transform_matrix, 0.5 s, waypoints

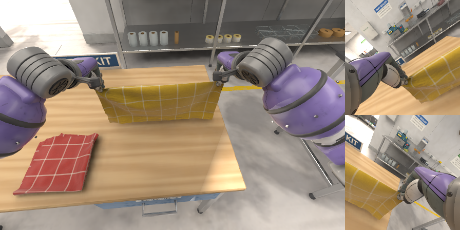R 527 -193 1033, 24 -1 -97, 97 -2 24, 0, tips 16 36 124, 21 50 125, 8 49 125, -13 47 122. L 532 189 1033, 24 -1 -97, -97 1 -24, 0, tips 15 -36 125, 21 -49 125, 5 -49 126, -13 -47 121. Base. Head -5 52. Camera 125 -6 1382, 61 -5 -79, -9 -100 0
right matrix: 0.022 0.970 0.243 0.527 1.000 -0.020 -0.010 -0.193 -0.004 0.243 -0.970 1.033; gripper: 0.000; thumb: 0.016 0.036 0.124; index: 0.021 0.050 0.125; middle: 0.008 0.049 0.125; ring: -0.013 0.047 0.122
left matrix: -0.015 -0.970 0.244 0.532 -1.000 0.013 -0.008 0.189 0.005 -0.244 -0.970 1.033; gripper: 0.000; thumb: 0.015 -0.036 0.125; index: 0.021 -0.049 0.125; middle: 0.005 -0.049 0.126; ring: -0.013 -0.047 0.121
base: 0.000 0.000 0.000
head: -0.086 0.908

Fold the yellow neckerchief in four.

right matrix: 0.018 0.938 0.347 0.490 1.000 -0.018 -0.004 -0.192 0.002 0.347 -0.938 0.997; thumb: 0.021 0.076 0.103; index: 0.018 0.024 0.112; middle: 0.005 0.039 0.119; ring: -0.013 0.048 0.122
left matrix: -0.016 -0.938 0.347 0.495 -1.000 0.013 -0.010 0.189 0.005 -0.348 -0.938 0.997; thumb: 0.021 -0.077 0.101; index: 0.018 -0.025 0.112; middle: 0.005 -0.036 0.118; ring: -0.013 -0.046 0.121
head: -0.089 0.906
